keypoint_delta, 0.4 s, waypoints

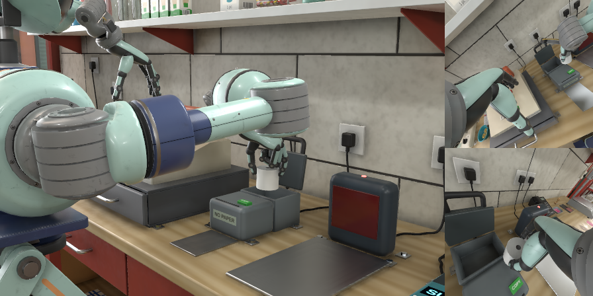R 110 285 1135, 5 97 25, 96 2 -26, 31, tips 15 15 124, 15 78 125, 6 45 63, -10 43 55. L -213 102 1199, 0 100 0, -75 0 -66, 96, tips 15 12 123, 21 -106 124, 4 -106 125, -13 -107 122. Camera 448, 0 20 98, 100 0 0

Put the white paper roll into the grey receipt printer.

R515514591524500497493498499t501518497i502482497m500500500r500500500 L500500499500500501500500501
